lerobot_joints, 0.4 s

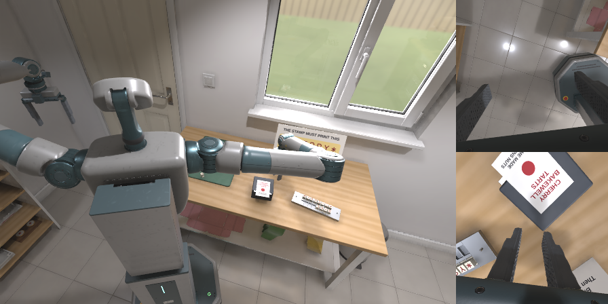R joints 86 109 -111 115 -100 68 83, 267 -646 132, 0 0 -100, 97 25 0, 32. L joints -18 123 24 112 120 -81 32, 475 439 457, 0 0 -100, 0 -100 0, 128. Torso joints 795. Base. Camera -543 -174 1112, 72 -16 -67, -18 -98 4
{"right_j1.pos": 86.3, "right_j2.pos": 109.4, "right_j3.pos": -111.1, "right_j4.pos": 115.0, "right_j5.pos": -99.7, "right_j6.pos": 67.5, "right_j7.pos": 82.7, "right_grip.pos": 25, "left_j1.pos": -18.0, "left_j2.pos": 122.7, "left_j3.pos": 24.0, "left_j4.pos": 112.2, "left_j5.pos": 119.9, "left_j6.pos": -81.2, "left_j7.pos": 31.9, "left_grip.pos": 100, "t1.pos": 794.9, "forward.pos": 0.0, "left.pos": 0.0, "turn_left.pos": 0.0}

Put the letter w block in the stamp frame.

{"right_j1.pos": 85.8, "right_j2.pos": 98.9, "right_j3.pos": -110.6, "right_j4.pos": 119.9, "right_j5.pos": -102.4, "right_j6.pos": 68.5, "right_j7.pos": 78.2, "right_grip.pos": 25, "left_j1.pos": -18.0, "left_j2.pos": 122.6, "left_j3.pos": 24.0, "left_j4.pos": 112.3, "left_j5.pos": 119.9, "left_j6.pos": -81.1, "left_j7.pos": 32.0, "left_grip.pos": 100, "t1.pos": 795.3, "forward.pos": 0.0, "left.pos": -0.1, "turn_left.pos": 0.0}
